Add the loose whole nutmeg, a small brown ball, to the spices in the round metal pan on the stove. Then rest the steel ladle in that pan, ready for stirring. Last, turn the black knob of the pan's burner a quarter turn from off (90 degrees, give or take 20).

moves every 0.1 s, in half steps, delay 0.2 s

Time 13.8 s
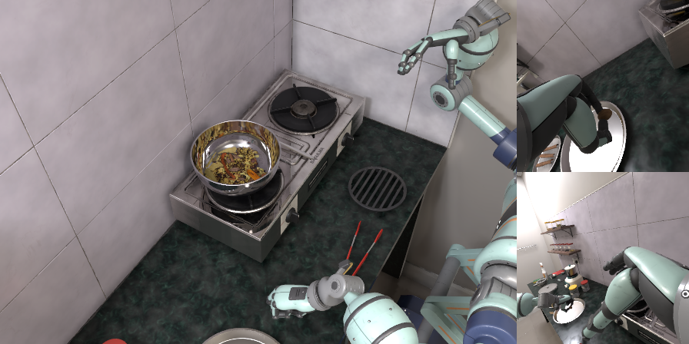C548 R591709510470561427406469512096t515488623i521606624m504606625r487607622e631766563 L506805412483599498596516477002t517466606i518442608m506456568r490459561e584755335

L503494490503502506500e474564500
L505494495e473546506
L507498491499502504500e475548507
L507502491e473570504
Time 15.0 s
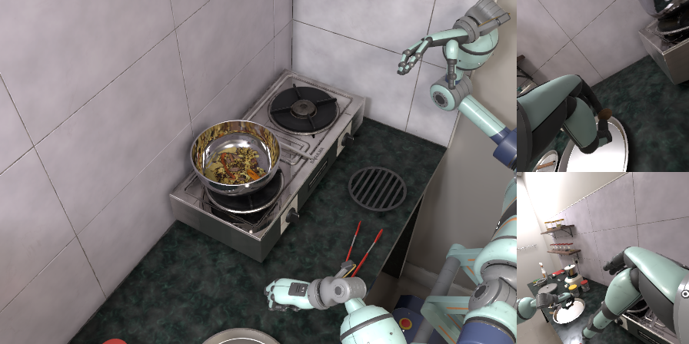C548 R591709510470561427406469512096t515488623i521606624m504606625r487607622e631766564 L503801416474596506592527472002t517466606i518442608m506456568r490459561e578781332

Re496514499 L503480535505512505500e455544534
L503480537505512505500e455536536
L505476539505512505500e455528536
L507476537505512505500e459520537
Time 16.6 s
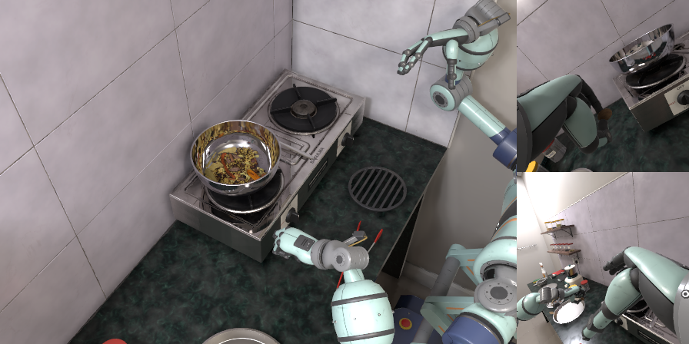C548 R591709510470561427406469512096t515488623i521606624m504606625r487607622e631766563 L507785443469591526578540451002t517466606i518442608m506456568r490459561e563788345

hold
L491484521
L480470546500500498500
L473460565501500496500
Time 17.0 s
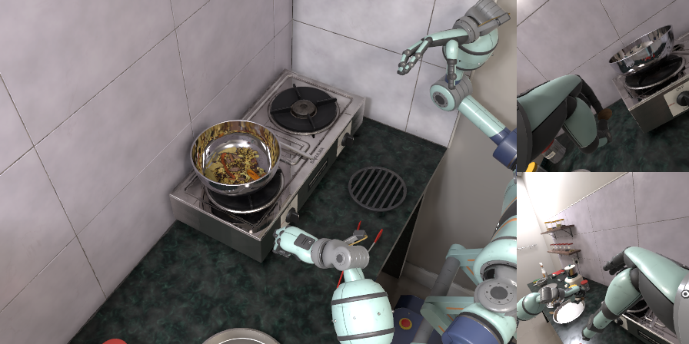C548 R591709510470561427406469512096t515488623i521606624m504606625r487607622e631766563 L507784444469591526578540452002t517466606i518442608m506456568r490459561e563788346

L467454576501500494500
L464452582
L464454584503500496500
L464462586503498496500
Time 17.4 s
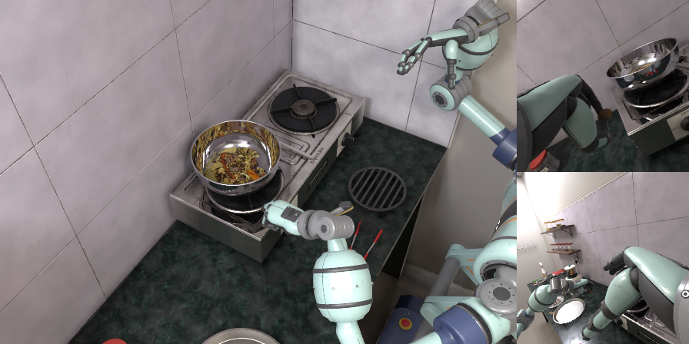C548 R591710510470561427406469512096t515488623i521606624m504606625r487607622e631766563 L500775459472592526579537451002t517466606i518442608m506456568r490459561e551787363

L461468590503498496500
L459474591503498496500
L459480591503498496500
L459484591503500496500
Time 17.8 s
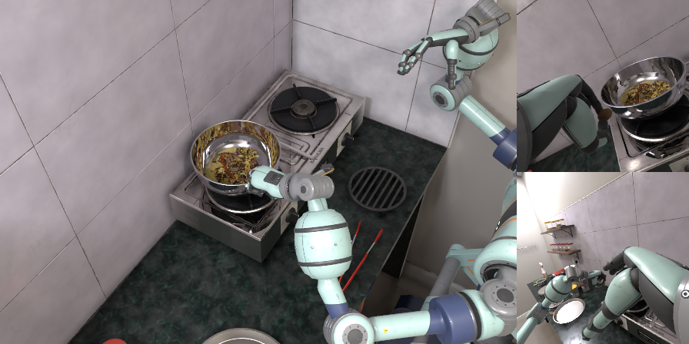C548 R591709510470561427406469512096t515488623i521606624m504606625r487607622e631766563 L492767479476593527581535452002t517466606i518442608m506456568r490458561e543782387

L459490591503500496500
L459502591503498496500
L462516588503498496500
L465540576
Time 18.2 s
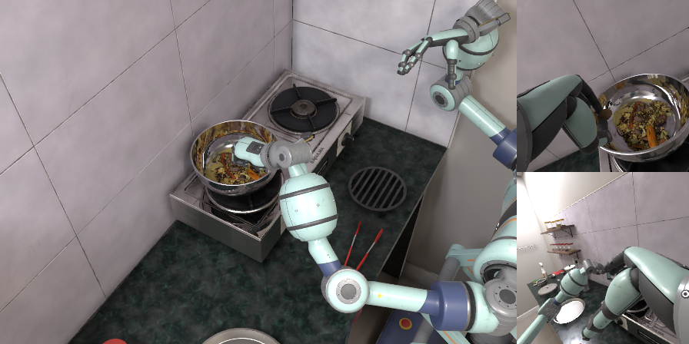C548 R591709510470561427406469512096t515488623i521606624m504606625r487607622e631766563 L482765500480594528582531453002t517466606i518442608m506456568r490458561e542775409

L471566561504500501500
L480586540
L487596522502498500500
L492590513
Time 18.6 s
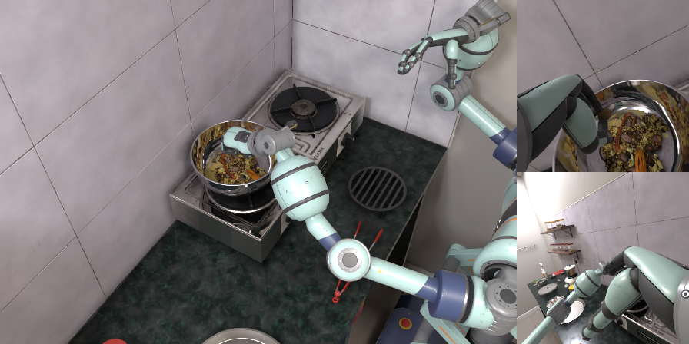C548 R591710510470561427406469512096t515488623i521606624m504606625r487607622e631766563 L475775517482594529583530453002t517466606i518442608m506456568r490458561e545773427

L497578508
L499560504
L500542502
L504520501
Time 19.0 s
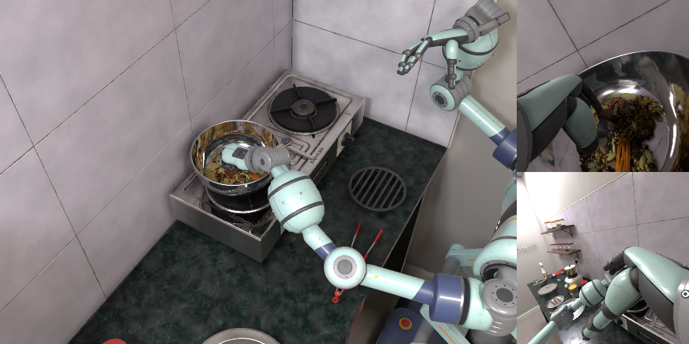C548 R591710510470561427406469512096t515488623i521606624m504606625r487607622e631766563 L472794520482594529584530454002t517466606i518442608m506456568r490458561e545783427

Lt500498499
hold
Li500501500
hold
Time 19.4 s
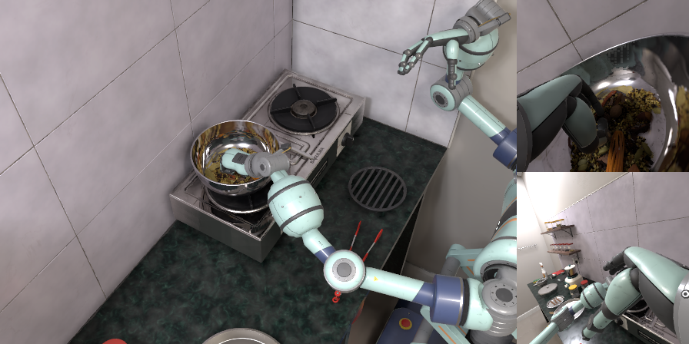C548 R591709510470561427406468512096t515488623i521606624m504606625r487607622e631766563 L472798521482594529584531454000t517465605i519444607m506456568r490459561e544786427

hold
Lt500499501i500501500
hold
hold
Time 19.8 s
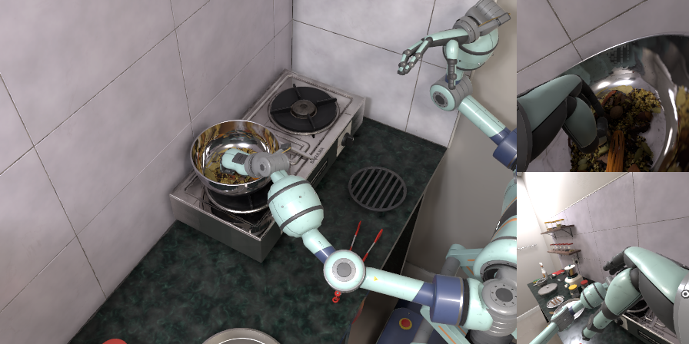C548 R591709510470561427406469512096t515488623i521606624m504606625r487607622e631766563 L472798521482594529584530454000t518464605i519445607m506456568r490459561e544786427

Li500501500
hold
Li500501500
hold
